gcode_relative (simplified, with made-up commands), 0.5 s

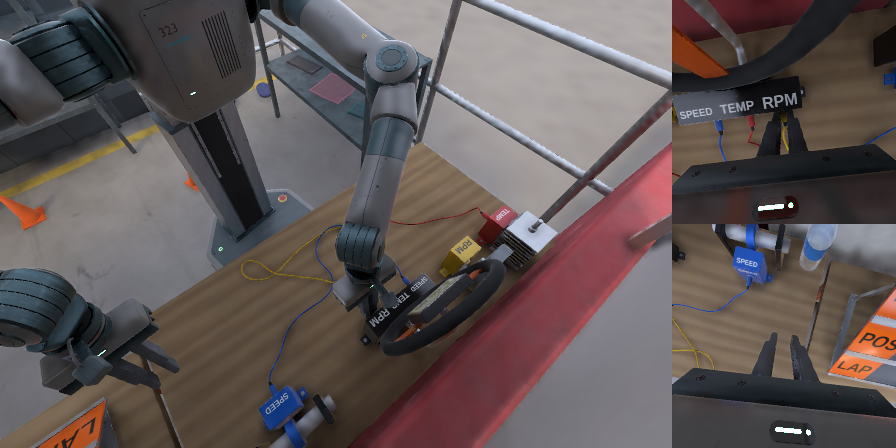R 517 -471 181, 23 -2 -97, -9 -100 0, 25. L 702 -108 54, 19 -3 -98, -18 -98 0, 11. Base. Camera 792 -299 763, -37 38 -85, 74 67 -2

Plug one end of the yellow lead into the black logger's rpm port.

T1 G91 G1 X0.4 Y-0.1 Z-0.3
T2 G91 G1 X-5.6 Y0.9 Z-0.3 A0.2 B-0.1 C0.1 S0.0
M100 (base) 0.3 0.0 0.0
